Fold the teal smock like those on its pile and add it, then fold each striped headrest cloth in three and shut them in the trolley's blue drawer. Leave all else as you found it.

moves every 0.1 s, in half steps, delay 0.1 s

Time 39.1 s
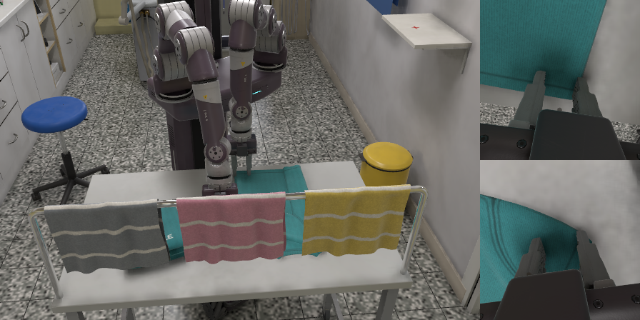C534 R485719484503594467400500492040e469604535 L499719553501600490400500491035e503595575

R499502502
R502502501498500499495 L501502503500500500497
L501504503
R504502501500500500495 L503502503500500500495
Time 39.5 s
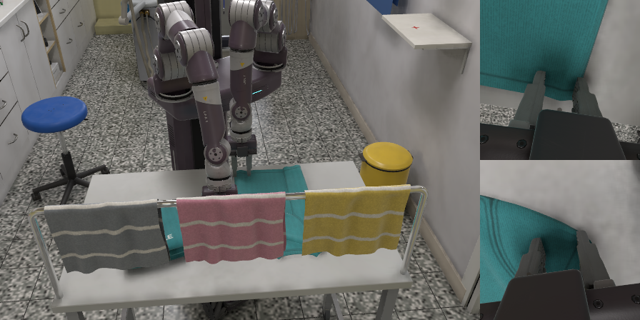C534 R485719484503594466400500492035e469605536 L499720554501599490400500492033e503595575

R506502502 L506502502
R507502504500500500496 L506504502500500500496
R507502504 L506502502
R505502504500500500495 L506502502500500500497
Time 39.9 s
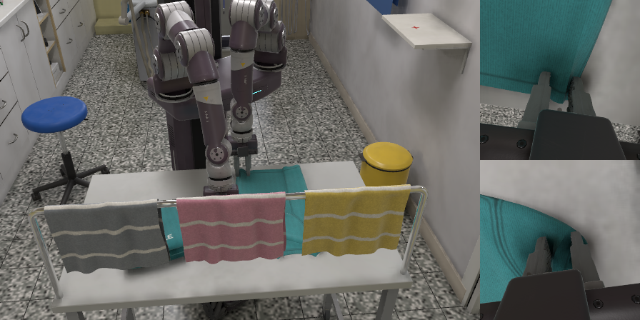C534 R486719484502594466400500492027e470605536 L500720554501599490400500491024e503595575

R506502502 L506502502
R506502502501500498496 L506502502499500502496
R508502502
R507502504500500500495 L504504501500500500496
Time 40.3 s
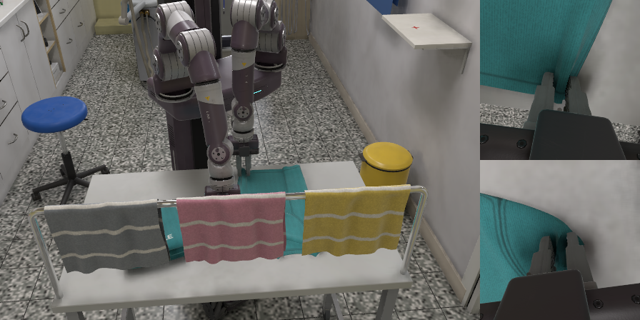C534 R486719484503594466400500492018e470605535 L501720554501599490400500491017e504595576

R505502504 L506504502
R506502502500500500493 L506502502500500500493
R510502503500500500493 L510502501500500500494
R511502504 L510502501500500500495
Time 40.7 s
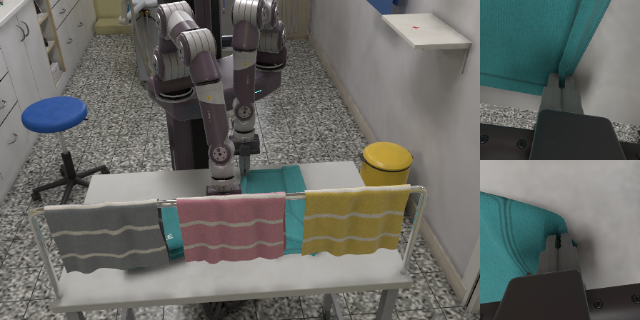C534 R488719484503594466400500492004e471605536 L502720554501599490400500491005e505595576

L508502502
hold
hold
L502502501
hold
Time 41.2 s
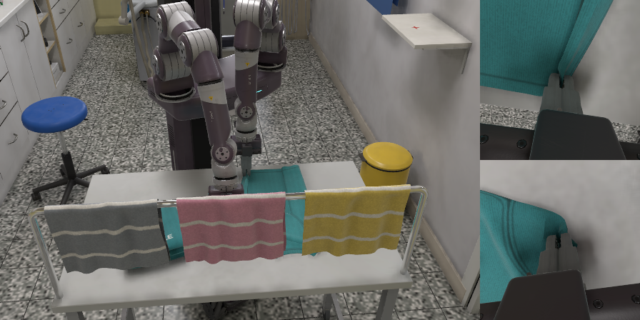C534 R489719485503594466400500492004e472605536 L502720554501599490400500491004e506595576

hold
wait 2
R505484504 L502498501
R511464504 L504492501
R518454504 L504488501
